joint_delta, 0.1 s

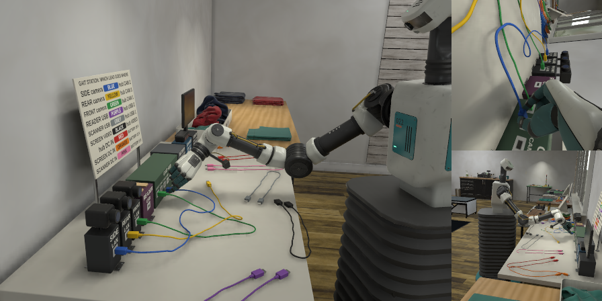R joints 42 27 74 59 -71 -99, 669 -359 851, 66 -15 -74, 22 98 0, 3, tips 17 34 124, 16 58 126, 6 45 62, -10 43 55, -22 42 51. Torso joints 283. Base. Camera 675 781 1325, -15 -95 -28, -99 15 2

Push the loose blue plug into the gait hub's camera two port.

R511497483501500487497t502515495i502485494m500500501r500500500l501499501 B500500500
